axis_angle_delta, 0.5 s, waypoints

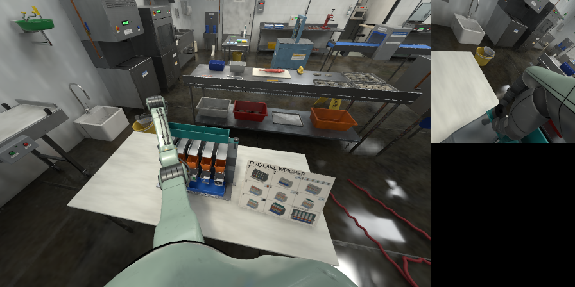R 856 -154 316, 1 0 -100, 98 -21 1, 12, tips 20 34 149, 21 78 151, 8 53 84, -13 50 75. Base. Head -33 45. Camera 98 -46 881, 59 -39 -71, -55 -83 0

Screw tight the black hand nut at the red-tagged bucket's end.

position: 0.0 0.1 0.0; rotation: 0.05 0.99 -0.15 0.1; gripper: 1.1; thumb: -1.6 0.3 -0.1; index: 1.5 -0.2 -0.1; middle: 0.0 0.0 0.0; ring: 0.0 0.0 -0.1
base: 0.0 0.0 0.0
head: -0.2 0.0
